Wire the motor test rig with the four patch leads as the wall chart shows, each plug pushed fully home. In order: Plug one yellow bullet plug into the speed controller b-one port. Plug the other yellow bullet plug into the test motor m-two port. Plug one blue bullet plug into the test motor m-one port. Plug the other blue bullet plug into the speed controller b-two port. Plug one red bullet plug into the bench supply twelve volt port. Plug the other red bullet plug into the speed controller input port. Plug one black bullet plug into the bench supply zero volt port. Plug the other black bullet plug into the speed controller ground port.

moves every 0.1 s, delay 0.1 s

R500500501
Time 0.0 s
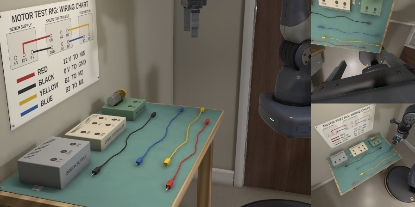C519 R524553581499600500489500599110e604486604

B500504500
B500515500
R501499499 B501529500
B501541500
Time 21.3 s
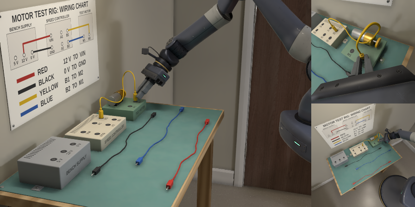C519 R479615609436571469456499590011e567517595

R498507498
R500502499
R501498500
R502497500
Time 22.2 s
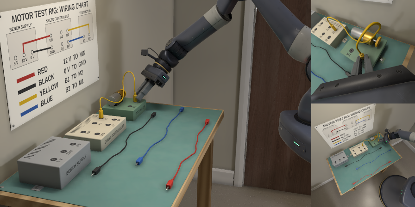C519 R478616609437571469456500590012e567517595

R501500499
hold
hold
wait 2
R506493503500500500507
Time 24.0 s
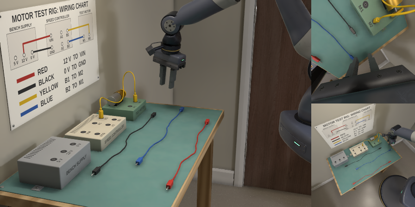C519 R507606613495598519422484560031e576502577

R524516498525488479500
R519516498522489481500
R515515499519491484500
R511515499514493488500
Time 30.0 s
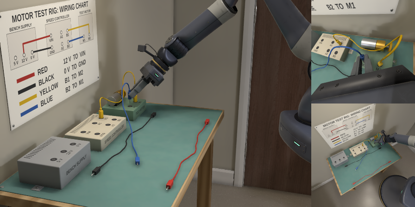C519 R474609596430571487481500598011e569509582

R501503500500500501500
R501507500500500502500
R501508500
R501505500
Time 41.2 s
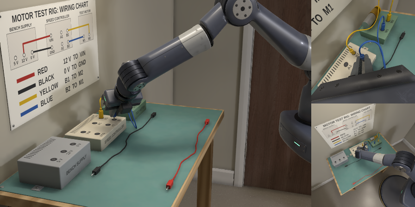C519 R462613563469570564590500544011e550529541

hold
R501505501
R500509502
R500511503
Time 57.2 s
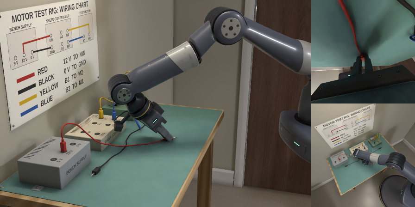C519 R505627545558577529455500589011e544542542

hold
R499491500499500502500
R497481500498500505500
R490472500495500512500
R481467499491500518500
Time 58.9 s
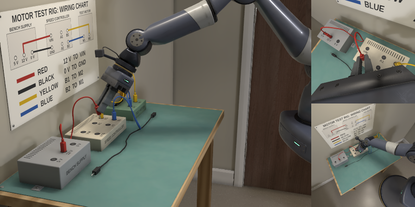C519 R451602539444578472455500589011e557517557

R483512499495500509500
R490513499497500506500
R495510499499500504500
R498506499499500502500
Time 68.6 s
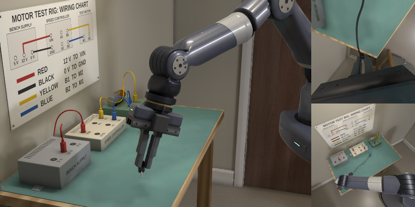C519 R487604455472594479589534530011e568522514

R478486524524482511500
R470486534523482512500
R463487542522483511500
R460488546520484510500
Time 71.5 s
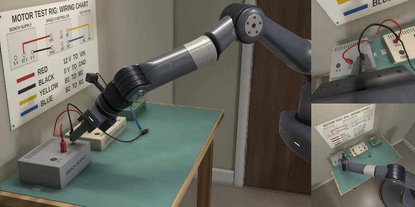C519 R441608504432569524533500594011e552537523

R499511501
R498511502
R498511502
hold
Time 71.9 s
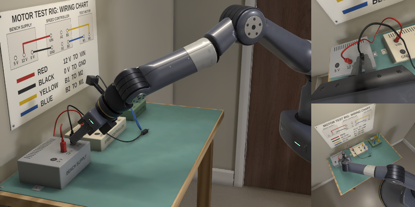C519 R441610504432569524533500594011e551539523

R500502501
R502498500
R502497500
hold
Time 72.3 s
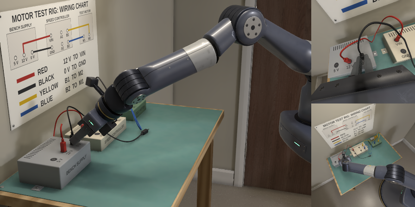C519 R441610504432570524533500594011e551538523

hold
R502498501500500500513
R501499501
hold
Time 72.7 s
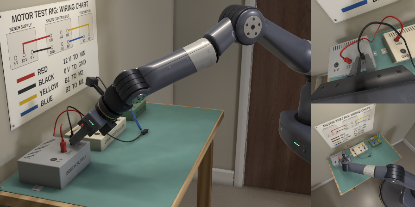C519 R441610504432570524533500594021e551538523

hold
R501499501
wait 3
R507493499500500501507
R513486498500499500500
R520476500501497496500
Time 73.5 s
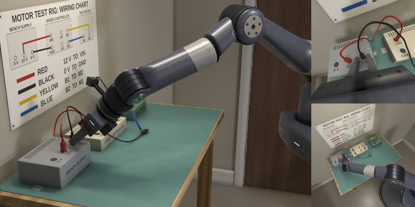C519 R442609504432570524533500594029e552537523

R526472505503495492500
R528476515506490485500
R527484525508486479500
R526491531509484476500
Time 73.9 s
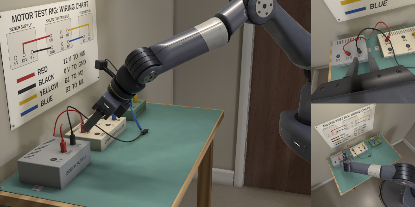C519 R452599506439576522524491597031e559524526

R526496532509483475500
R525499534509483474500
R524502536510483474500
R523505535510483474500
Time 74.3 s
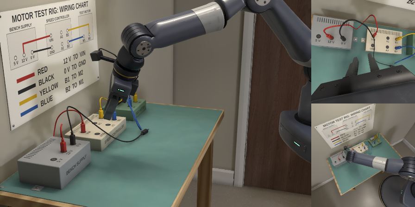C519 R463597519465591521493475597031e559519534

R524507536510483474500
R523508535510483474500
R522510535510483474500
R520512535510483475500
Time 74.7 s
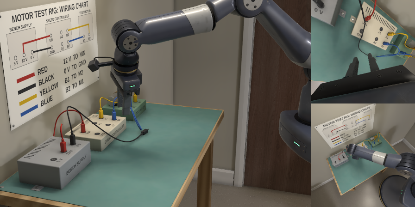C519 R473600534495595530457471586031e555524538

R520514534510483475500
R520516533510483474500
R518519530510484475500
R515521526509486478500
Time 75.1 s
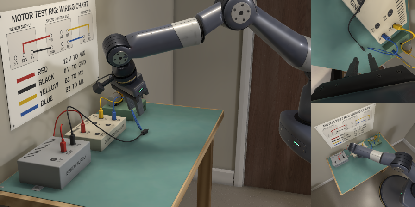C519 R482606549521586546428482567031e548533540

R512521521508488482500
R509520514506491488500
R505518508503495493500
R503513505501497496500
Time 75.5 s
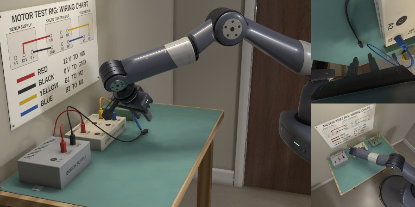C519 R487615558533573560414497551031e544542540

R502507503
hold
R501500500501500500500
hold
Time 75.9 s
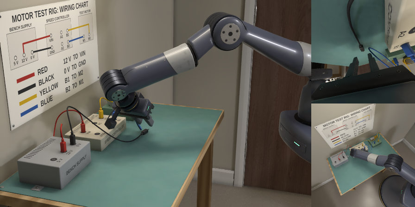C519 R487619559534571562413500549031e543545539

hold
R499506501499500500491
R497513501
R498515501
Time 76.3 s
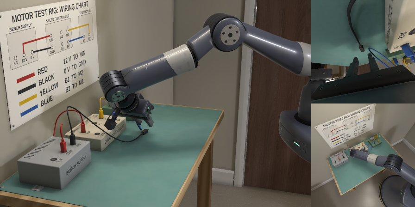C519 R487620559534571562413500548026e542546539

R500513500
R501508500
R501505500
hold
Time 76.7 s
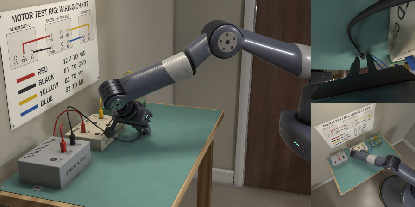C519 R486626559535571562413501548022e541551539

hold
R501499501500500500478
hold
hold
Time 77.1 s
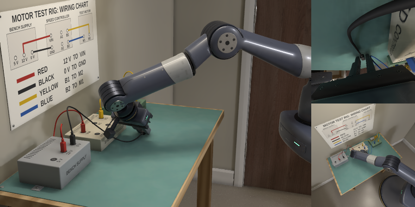C519 R486627559535571562413500548014e541551539

hold
hold
hold
R500491500499502504500
R499483499497505508500
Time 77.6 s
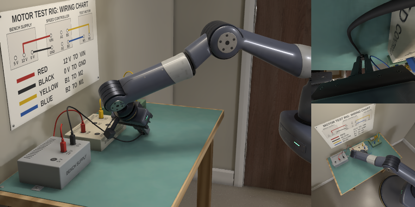C519 R486626559534571562413500549011e541551539

R497477498495509513500
R495475496493513518500
R491473493491516523500
R487473491489518527500
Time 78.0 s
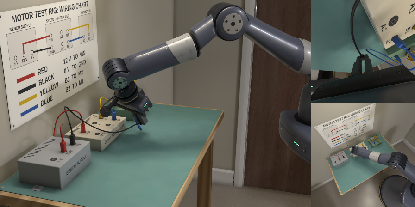C519 R484616557525583550423485563011e545539542

R484476489489519527500
R482479486489518527500
R479482484489518527500
R477484484489518527500
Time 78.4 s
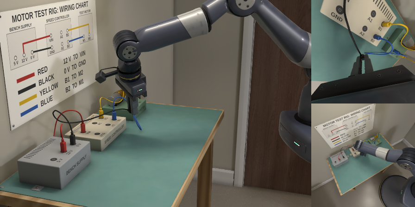C519 R477607551499595532454471584011e553523546

R477488484489518527500
R476491482489518527500
R475494482490519527500
R475498482490518527500
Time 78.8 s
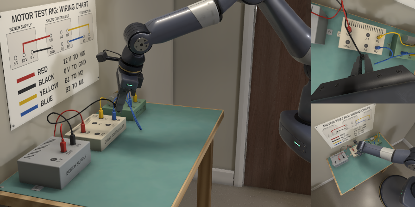C519 R466602544468592522492475596011e560515546

R477502483490517526500
R479504485491516524500
R484508489494512519500
R489510492495509514500
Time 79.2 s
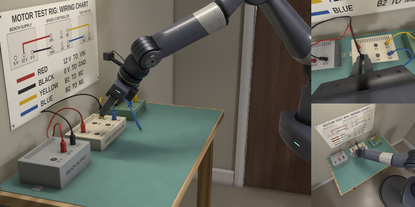C519 R455603537441578521523491597011e561515542

R493510495496506510500
R496510497498504506500
R499508499499502503500
R500504500499501502500
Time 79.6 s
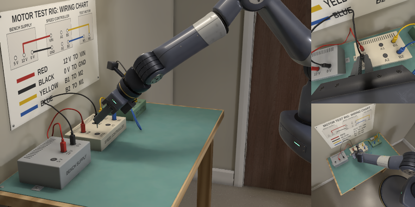C519 R452608534434571523532499595011e558519539

hold
R500500501
hold
hold
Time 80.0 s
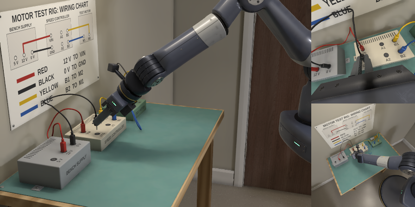C519 R452609534433570523532500595011e558519539

R501503500
R502507500500500501500
R501508501
R501505501
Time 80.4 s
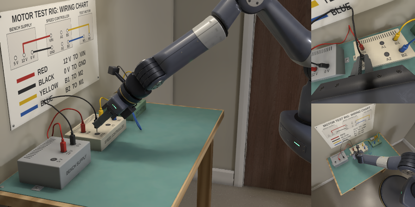C519 R452611534432570523532500595011e557520539

R501504501
R501504500
hold
hold
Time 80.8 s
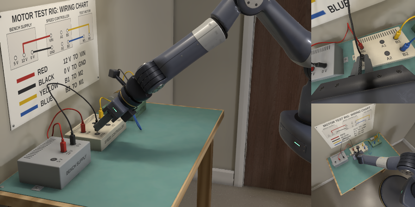C519 R452613534432570523532500595011e556521539

hold
hold
R500505501
R499509501
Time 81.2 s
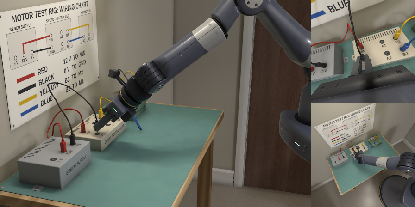C519 R452614534432570523532500595011e556522538

R498511501
R497511502
R497511502
hold
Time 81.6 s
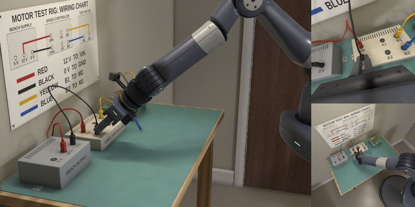C519 R452616534432570523532500595011e555523538

R499502501500500500500
R501498500
R501497500
hold
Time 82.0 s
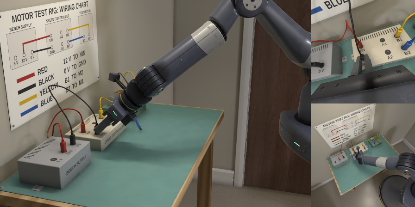C519 R452616534432570523532500595011e555523538

hold
hold
R501498501500500501513
hold
R501500501500500500500
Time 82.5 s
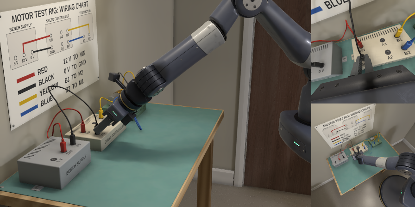C519 R452615534432570523532500595016e555522538

hold
hold
hold
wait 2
R506494499
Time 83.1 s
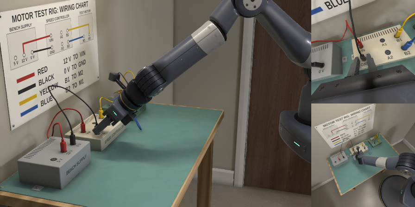C519 R452616534432570523532500595024e555523538

R513486496
R520475494
R523466493
R522456493
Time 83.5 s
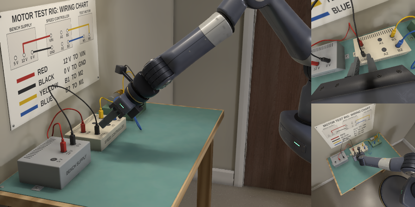C519 R458608532432570523532500595024e560517538

R519451495
R515452496
R511460497
R507468498
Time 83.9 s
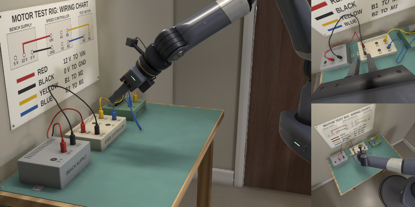C519 R466588530432570523532500595024e572505539

R504477500
R502485500
R501491500
hold
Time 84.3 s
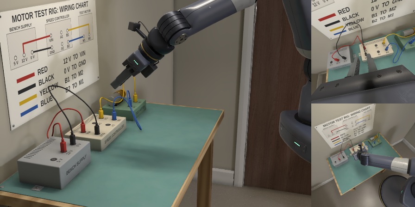C519 R468579529432570523532500595024e578501541

hold
hold
hold
hold
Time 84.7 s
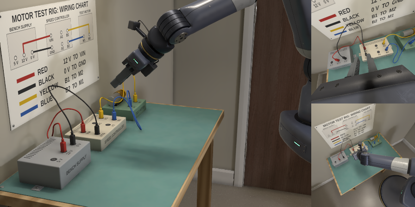C519 R467579529432570523532500595024e578501541

hold
hold
hold
hold
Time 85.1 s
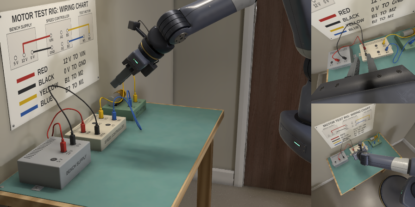C519 R467579529432570523532500595024e578501541

done
